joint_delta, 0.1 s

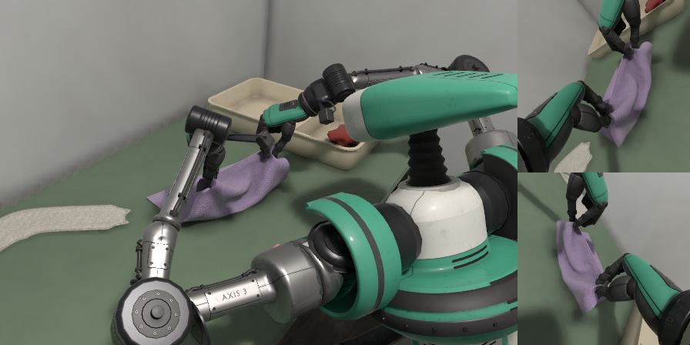R joints 145 27 -92 112 87 -57 37, 513 93 114, 17 3 -99, 58 80 13, 0, tips 14 38 125, 24 52 126, 7 53 126, -10 43 56, -22 42 51. L joints 132 94 -74 134 97 -71 12, 481 264 112, 16 3 -99, -85 50 -13, 0, tips 12 -35 125, 24 -49 125, 6 -52 126, -10 -43 56, -22 -42 51. Torso joints 44. Base. Camera -281 637 644, 72 -46 -52, -51 -86 6

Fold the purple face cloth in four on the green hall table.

R497500501497502502491500t502522492i497489496m498489495r500500500l501499501 L499501499496504503490499t505478492i497509496m499510495r500500501l501501501 B500500500
